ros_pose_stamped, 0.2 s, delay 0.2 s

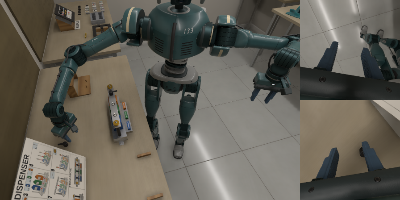R 528 -414 913, -3 0 -100, 100 -8 -3, 46. L 260 408 1110, -1 0 -100, 0 -100 0, 46. Base. Camera 876 94 1687, -64 -18 -74, -25 97 -2
right_pose: {position: {x: 0.5276, y: -0.4138, z: 0.9133}, orientation: {x: -0.734, y: -0.679, z: 0.012, w: 0.010}}
right_gripper: {position: 0.0458}
left_pose: {position: {x: 0.2604, y: 0.4082, z: 1.1104}, orientation: {x: 1.000, y: -0.003, z: -0.003, w: 0.002}}
left_gripper: {position: 0.0455}
base: {forward: 0.0000, left: 0.0000, turn_left: 0.000}

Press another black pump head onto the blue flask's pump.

right_pose: {position: {x: 0.5484, y: -0.4678, z: 0.8821}, orientation: {x: -0.552, y: -0.834, z: 0.002, w: 0.001}}
left_pose: {position: {x: 0.2605, y: 0.4081, z: 1.1103}, orientation: {x: 1.000, y: -0.003, z: -0.003, w: 0.002}}
